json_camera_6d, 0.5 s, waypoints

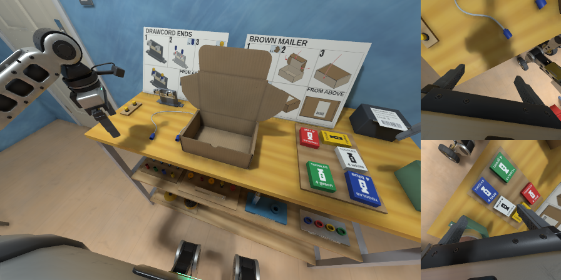R 460 36 293, -22 53 82, -53 -77 36, 110. L -311 -59 457, 3 65 76, 49 65 -58, 110. Base. Head 12 47. Camera 394, 0 -68 -73
{"right": {"position": [0.460, 0.036, 0.293], "rotation": [-0.822, 0.351, -0.449, -0.526, -0.771, 0.360], "gripper": 0.110}, "left": {"position": [-0.311, -0.059, 0.457], "rotation": [0.872, -0.387, 0.299, 0.488, 0.652, -0.581], "gripper": 0.110}, "base": [0.000, 0.000, 0.000], "head": [0.211, 0.820]}

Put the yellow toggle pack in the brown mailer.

{"right": {"position": [0.447, -0.015, 0.424], "rotation": [-0.980, -0.133, -0.146, 0.013, -0.782, 0.623], "gripper": 0.110}, "left": {"position": [-0.311, -0.059, 0.457], "rotation": [0.872, -0.387, 0.299, 0.488, 0.652, -0.581], "gripper": 0.110}, "base": [0.000, 0.000, 0.000], "head": [0.212, 0.819]}
